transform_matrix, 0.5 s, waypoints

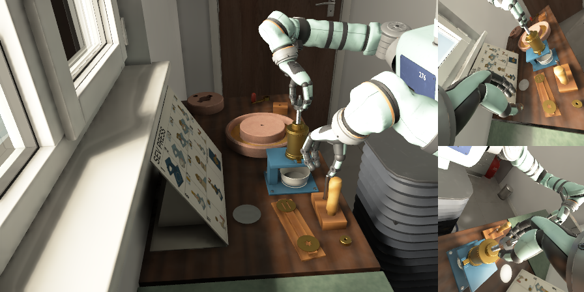R 453 45 258, 1 -1 -100, -43 90 -1, 27, tips 13 19 105, 18 59 106, 3 59 105. L 467 331 252, 0 0 -100, -58 82 0, 25, tips 13 -20 104, 18 -58 105, 3 -58 105. Base. Camera 668 903 661, 0 -86 -52, -100 3 -5
right matrix: -0.901 -0.434 0.013 0.453 -0.434 0.901 -0.006 0.045 -0.009 -0.011 -1.000 0.258; gripper: 0.027; thumb: 0.013 0.019 0.105; index: 0.018 0.059 0.106; middle: 0.003 0.059 0.105
left matrix: -0.816 -0.579 -0.001 0.467 -0.579 0.816 0.000 0.331 0.001 0.001 -1.000 0.252; gripper: 0.025; thumb: 0.013 -0.020 0.104; index: 0.018 -0.058 0.105; middle: 0.003 -0.058 0.105
base: 0.000 0.000 0.000

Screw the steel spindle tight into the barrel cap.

right matrix: -0.900 -0.437 -0.001 0.452 -0.437 0.900 -0.002 0.045 0.002 -0.001 -1.000 0.257; gripper: 0.006; thumb: 0.014 0.040 0.099; index: 0.017 0.045 0.102; middle: 0.003 0.053 0.103
left matrix: -0.816 -0.579 -0.001 0.467 -0.579 0.816 -0.001 0.331 0.002 0.000 -1.000 0.252; thumb: 0.013 -0.021 0.104; index: 0.019 -0.058 0.105
